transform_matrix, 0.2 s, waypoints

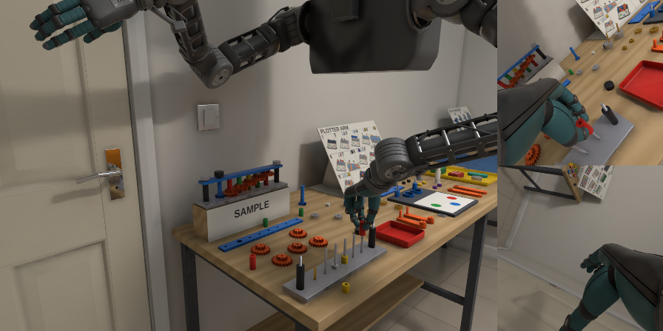R 745 -135 534, 53 -72 -44, 75 64 -15, 96, tips 15 -12 123, 21 106 124, 4 106 125, -13 107 122. L 173 129 96, -5 -1 -100, 33 94 -3, 7, tips 15 -35 124, 24 -58 126, 6 -57 125, -10 -42 58. Base. Camera 923 579 451, -62 -75 -23, -77 64 -2
right matrix: -0.393 0.752 0.529 0.745 0.254 0.642 -0.723 -0.135 -0.884 -0.150 -0.443 0.534; gripper: 0.096; thumb: 0.015 -0.012 0.123; index: 0.021 0.106 0.124; middle: 0.004 0.106 0.125; ring: -0.013 0.107 0.122
left matrix: -0.942 0.331 -0.046 0.173 0.332 0.943 -0.015 0.129 0.039 -0.029 -0.999 0.096; gripper: 0.007; thumb: 0.015 -0.035 0.124; index: 0.024 -0.058 0.126; middle: 0.006 -0.057 0.125; ring: -0.010 -0.042 0.058
base: 0.000 0.000 0.000

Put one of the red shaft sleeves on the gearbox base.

left matrix: -0.942 0.331 -0.047 0.173 0.332 0.943 -0.014 0.129 0.040 -0.029 -0.999 0.075; gripper: 0.000; thumb: 0.015 -0.041 0.122; index: 0.023 -0.054 0.124; middle: 0.006 -0.055 0.124
